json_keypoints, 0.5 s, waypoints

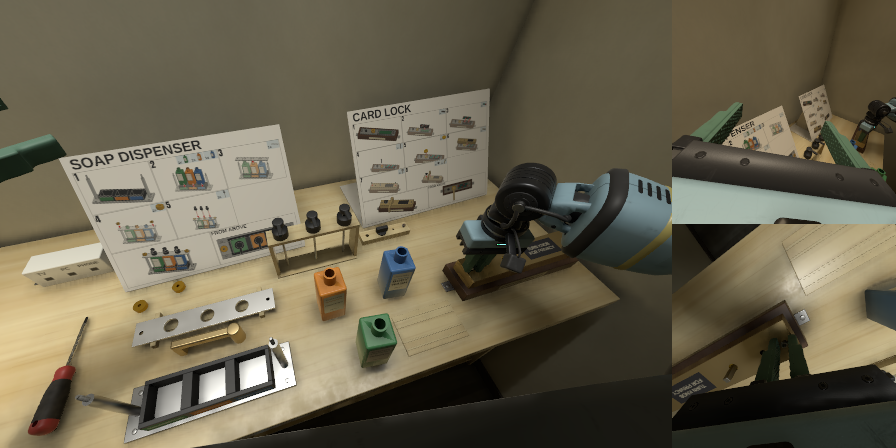R 451 -340 74, 0 0 -100, 11 99 0, 13. L 475 284 421, 76 -65 -7, -65 -75 -14, 110. Base. Head -7 48. Camera 183 -10 551, 66 -8 -74, -13 -99 0
{"right": {"points": [451.5, -339.8, 194.2, 449.5, -356.7, 74.2, 453.3, -323.7, 74.1]}, "left": {"points": [383.3, 361.1, 429.1, 432.4, 234.9, 411.9, 516.7, 332.2, 429.8]}, "base": [0.0, 0.0, 0.000], "head": [-0.125, 0.839]}

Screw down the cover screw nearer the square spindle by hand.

{"right": {"points": [451.3, -339.5, 194.4, 453.7, -353.2, 74.4, 448.9, -326.4, 74.3]}, "left": {"points": [383.1, 361.1, 429.3, 432.1, 234.9, 412.1, 516.5, 332.2, 430.0]}, "base": [-0.2, 0.0, 0.000]}
